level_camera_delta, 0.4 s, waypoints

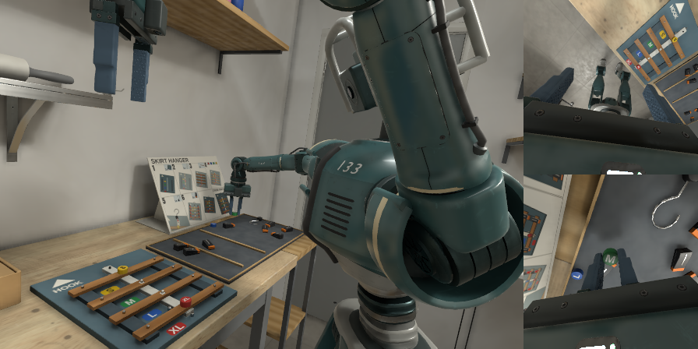R -71 362 1259, 0 100 0, 99 0 17, 23. L -188 -30 415, 0 100 0, -9 0 100, 110. Base. Camera 425, 2 15 99, 99 -13 0

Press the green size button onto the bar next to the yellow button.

R471463399499470501492 L500500500
